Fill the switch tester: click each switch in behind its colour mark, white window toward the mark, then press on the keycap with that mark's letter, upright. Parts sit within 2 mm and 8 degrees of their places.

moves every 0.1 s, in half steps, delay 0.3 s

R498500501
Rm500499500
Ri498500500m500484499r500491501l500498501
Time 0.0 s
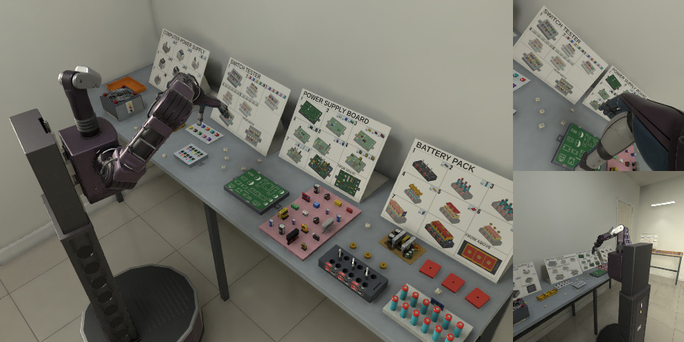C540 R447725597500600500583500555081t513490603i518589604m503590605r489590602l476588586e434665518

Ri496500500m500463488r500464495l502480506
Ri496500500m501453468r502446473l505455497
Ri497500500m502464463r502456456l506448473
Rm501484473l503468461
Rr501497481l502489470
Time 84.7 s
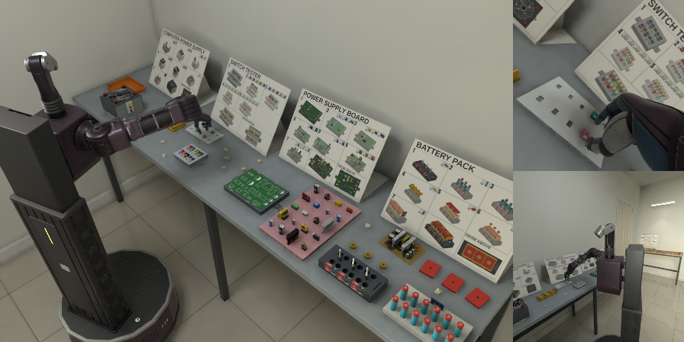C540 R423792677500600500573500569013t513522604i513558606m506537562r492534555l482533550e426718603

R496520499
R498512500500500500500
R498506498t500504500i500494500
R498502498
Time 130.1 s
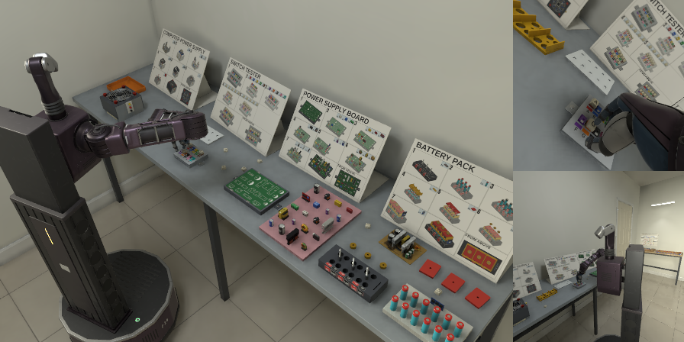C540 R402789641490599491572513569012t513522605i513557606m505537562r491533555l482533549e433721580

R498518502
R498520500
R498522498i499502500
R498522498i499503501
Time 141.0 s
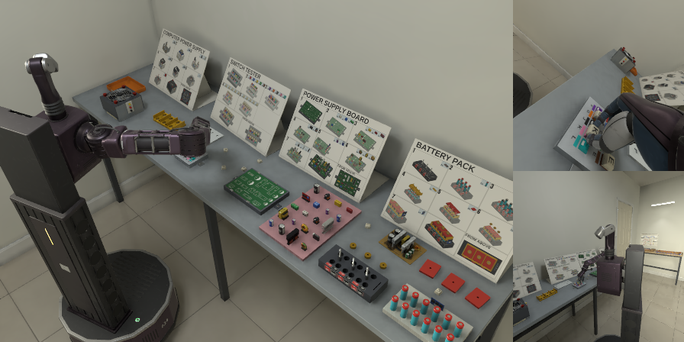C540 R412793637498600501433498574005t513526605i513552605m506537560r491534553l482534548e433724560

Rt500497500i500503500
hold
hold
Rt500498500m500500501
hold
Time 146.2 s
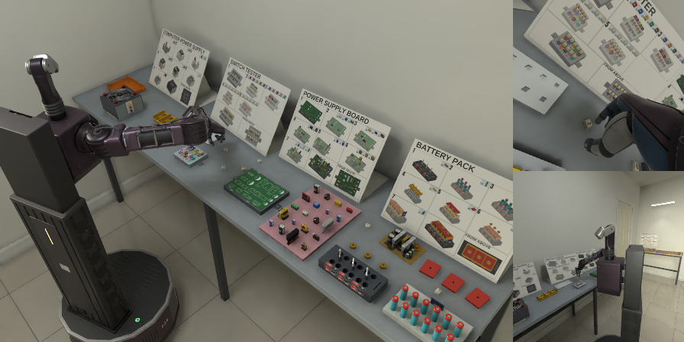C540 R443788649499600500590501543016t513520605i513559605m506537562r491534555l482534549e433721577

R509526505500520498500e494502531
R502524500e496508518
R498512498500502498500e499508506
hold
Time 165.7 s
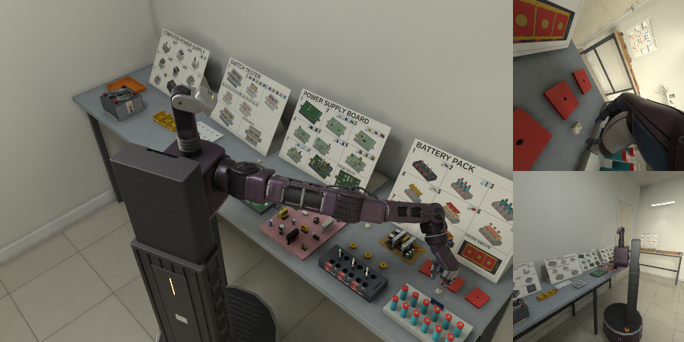C540 R621791463472592473567499426015t512520605i512559606m506537562r492534555l482533550e551730486

hold
hold
hold
hold
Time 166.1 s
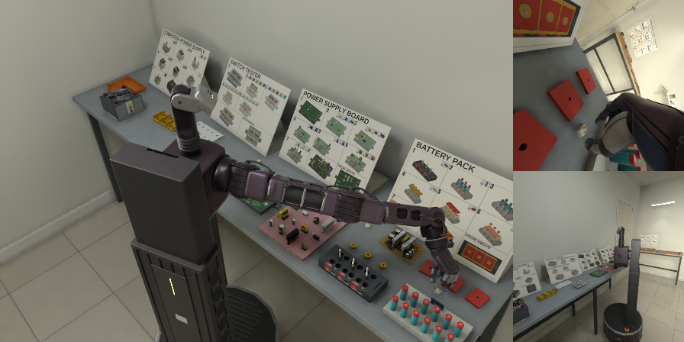C540 R621794462472592473567498426015t512520605i512559606m506537562r492534555l482533550e551732486

R496496502
R496496504
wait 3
R498500500500502500500
R498502498
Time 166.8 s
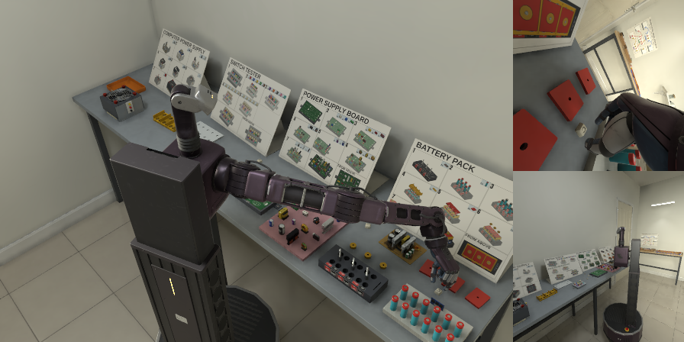C540 R621793463472592472567498426015t512520605i512559606m506537562r492534555l482533550e551732486

R500512496500504500500
R500522496
R500528500500502500500
R498524500
R496516502
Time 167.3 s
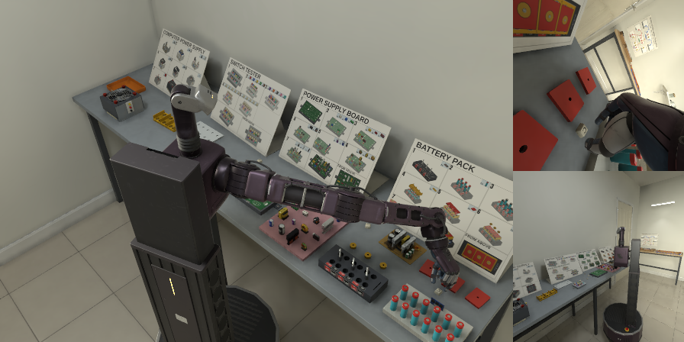C540 R621794462472592473566498425015t512520605i512559606m506537562r492534555l482533550e552733488

R494508502t501505500i501492500
R494502502
Rt500505500i501492500
Rt500505500i500495499
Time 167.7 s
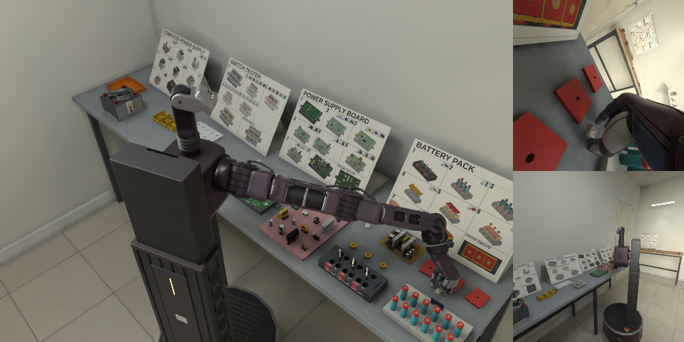C540 R621800462471592474566499424015t512520605i512559606m506537562r492534555l482533550e552741496

Rt500505500
Rt501502499i501495499
R496496500t501502499m500500499r500500499
R496484500m500500498l500500499
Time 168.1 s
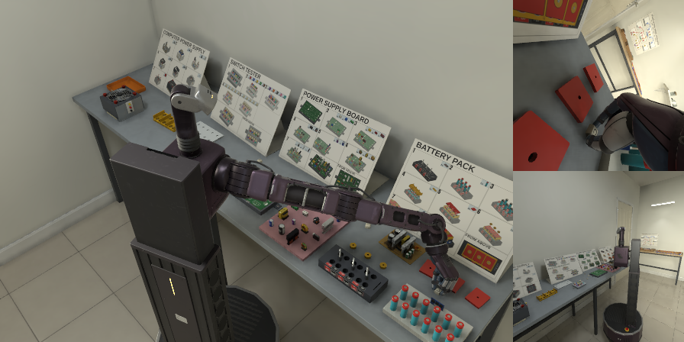C540 R621800462471592473566498424006t512525605i513551606m506537562r492534555l482533550e552741496

R496466502500494500500r500500498
R494434504500482500500t500503499i500497499
R494408508500468500500
R493384512500452500500
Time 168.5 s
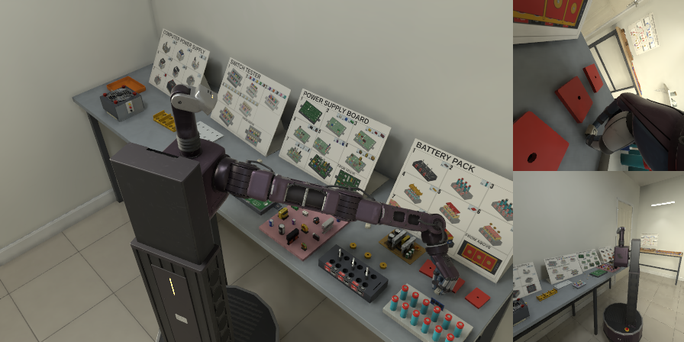C540 R622799462472592473566498425006t513525605i514550606m506537561r492534554l482533549e552737492

R493370516500434500500
R495362518502424500500
R495358518502420500500
R495362516500420500500
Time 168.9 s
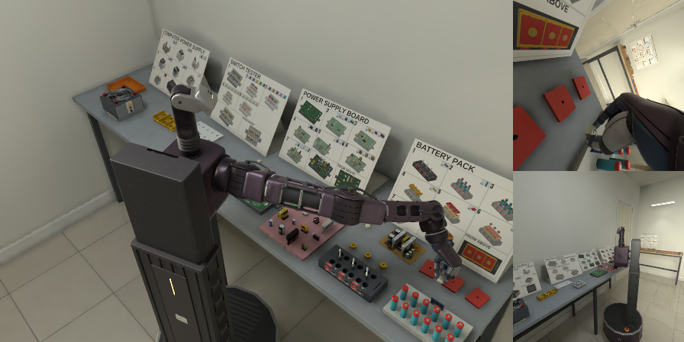C540 R621780463479592467582498443006t513525604i513550606m506537561r492534553l482533549e545720471

R495370516500420500500
R484394527500420500500e458484458
R470420540502418500500e460496460
R449454561502420500500
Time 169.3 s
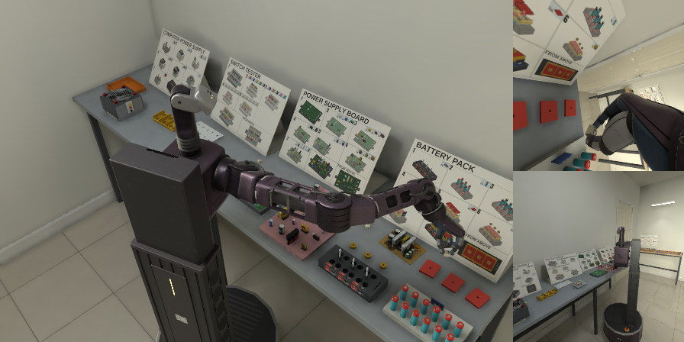C540 R621757466496592461599498486006t513525604i513550606m506537561r492534553l482533549e537712460

R428478578502420500500
R411494593500418500500
R404500599500420500500
R404500601502420502500
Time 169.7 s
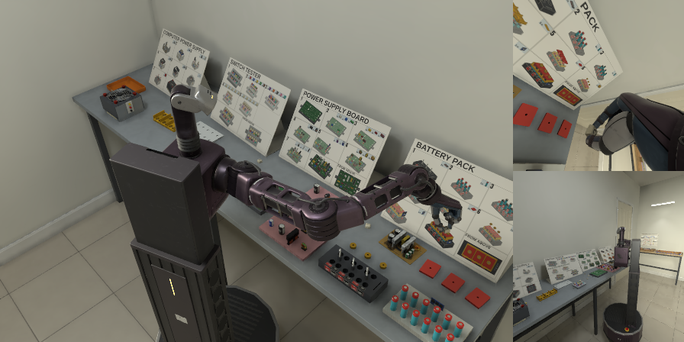C540 R616741473517592465592498539006t513525604i513550606m506537561r492534553l482533549e528710451

R404500603502418502500
R404500603502418502500e498536494
R404500603502418502500
R404500603500418502500
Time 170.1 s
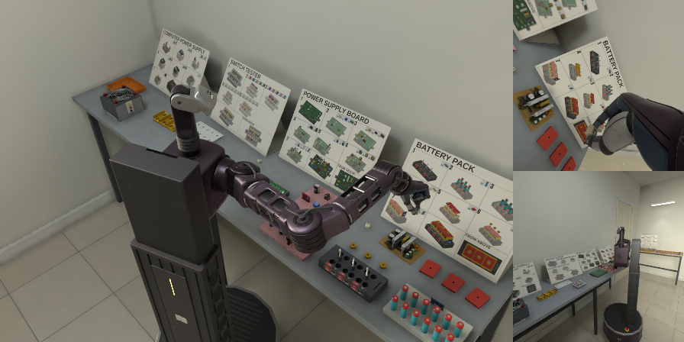C540 R599740491533592478559498580006t513525604i513550606m506537561r492534553l482533549e519712444

R406500603500420502500
R406500603500418502500
R408498603502420502500
R408498603502422502500
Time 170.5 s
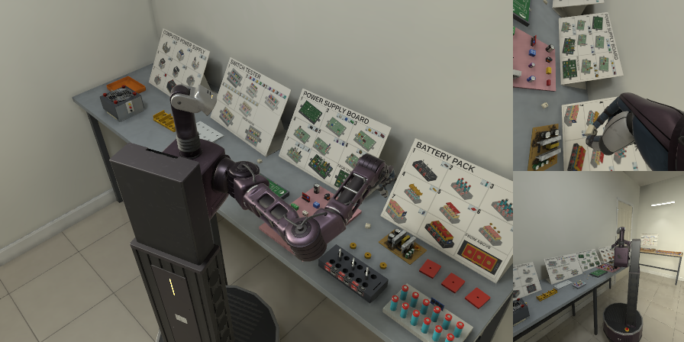C540 R581740511540592498509499600006t513525604i513550606m506537561r492534553l482533549e519718444

R406500605502426502500
R406500603500440502500
R406498601500456502500
R405498597500476502500
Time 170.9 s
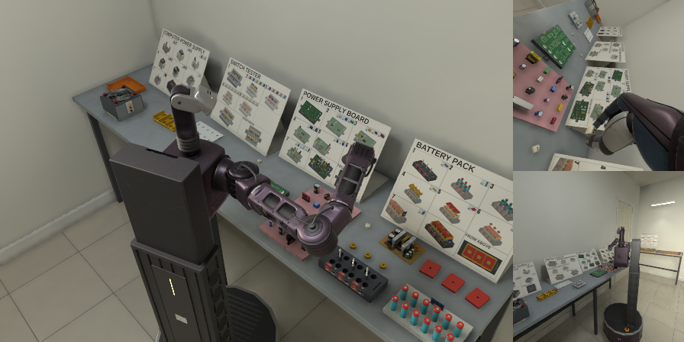C540 R560740533534592520452499588006t513525604i513550606m506537561r492534553l482533549e531721453

R405500593
R401500589
R401500585
R401498581
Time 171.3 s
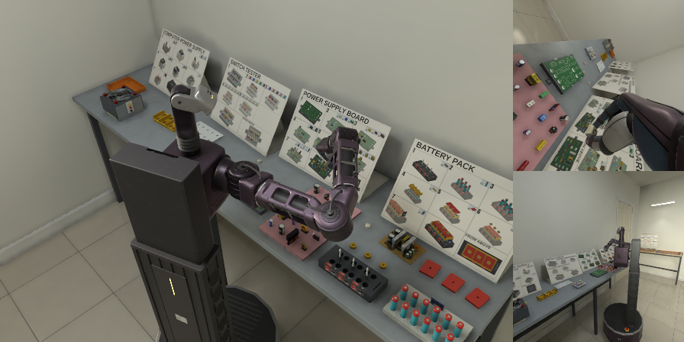C540 R542740552527592527431499573006t513525604i513550606m506537561r492534553l482533549e542720466

R400498579
R400500577e535496628
R400500575e524488638
R402498573e510480643
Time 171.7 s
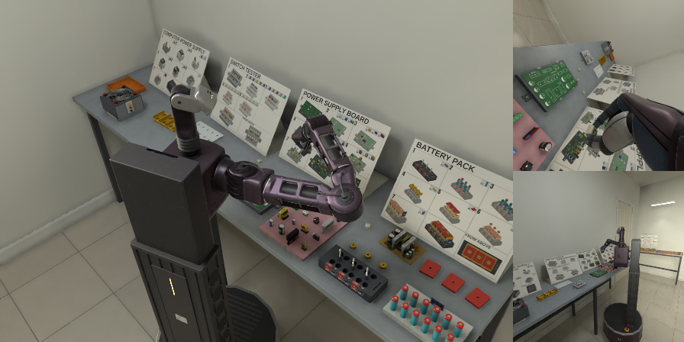C540 R526740566527592527431499573006t513525604i513550606m506537561r492534553l482533549e550721480

R400500575e498482650
R400500575e482466643
R400500573e469450630
R400498573e455440622
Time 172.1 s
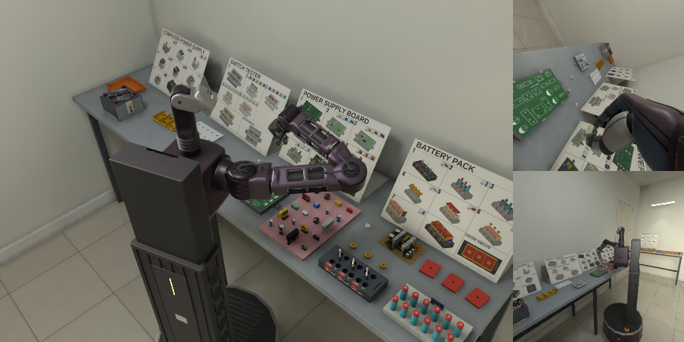C540 R504740583527592527431499573006t513525604i513550606m506537561r492534553l482533549e555718516

R402498573e444444615
R402498573e434446607
R402500573e426460602
R402500573
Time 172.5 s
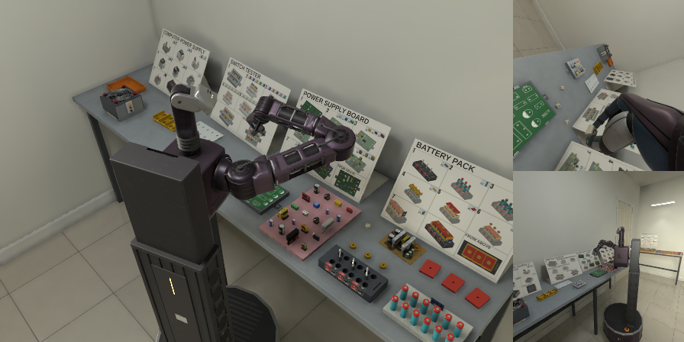C540 R485740597527592527431499573006t513525604i513550606m506537561r492534553l482533549e546707541

R402502575
R402516575
R402534573
R402562573
